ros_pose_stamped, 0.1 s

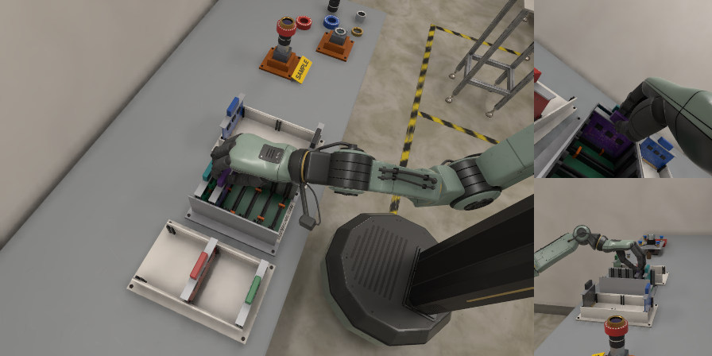R 648 310 115, 51 5 -86, 85 13 51, 8, tips 20 46 147, 27 73 150, 5 72 150, -16 65 145. Camera 470 584 698, 15 -47 -87, -89 -46 9
pose: {position: {x: 0.6476, y: 0.3095, z: 0.1154}, orientation: {x: 0.630, y: 0.731, z: 0.191, w: 0.181}}
gripper: {position: 0.0079}
thumb: {thumb_x: 0.0200, thumb_y: 0.0459, thumb_z: 0.1472}
index: {index_x: 0.0267, index_y: 0.0735, index_z: 0.1501}
middle: {middle_x: 0.0054, middle_y: 0.0724, middle_z: 0.1504}
ring: {ring_x: -0.0161, ring_y: 0.0652, ring_z: 0.1454}

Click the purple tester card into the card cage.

pose: {position: {x: 0.6484, y: 0.3118, z: 0.1053}, orientation: {x: 0.631, y: 0.731, z: 0.186, w: 0.180}}
gripper: {position: 0.0000}
thumb: {thumb_x: 0.0200, thumb_y: 0.0589, thumb_z: 0.1432}
index: {index_x: 0.0265, index_y: 0.0592, index_z: 0.1451}
middle: {middle_x: 0.0060, middle_y: 0.0620, middle_z: 0.1457}
